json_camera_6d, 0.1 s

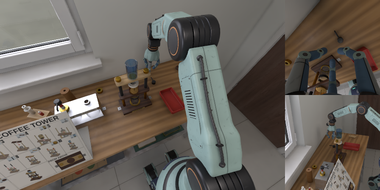R 52 -182 822, -5 55 83, 72 60 -36, 32, tips 0 -24 147, 20 12 146, -21 12 146. Base. Camera 713, 0 -58 -81
{"arm": {"position": [0.052, -0.182, 0.822], "rotation": [0.696, -0.581, 0.423, 0.717, 0.599, -0.357], "gripper": 0.032, "thumb": [0.000, -0.024, 0.147], "index": [0.020, 0.012, 0.146], "middle": [-0.021, 0.012, 0.146]}, "base": [0.000, 0.000, 0.000]}

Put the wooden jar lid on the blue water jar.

{"arm": {"position": [0.052, -0.182, 0.821], "rotation": [0.696, -0.581, 0.422, 0.717, 0.600, -0.356], "gripper": 0.032, "thumb": [0.000, -0.024, 0.147], "index": [0.021, 0.012, 0.146], "middle": [-0.021, 0.012, 0.146]}, "base": [0.000, -0.003, 0.000]}
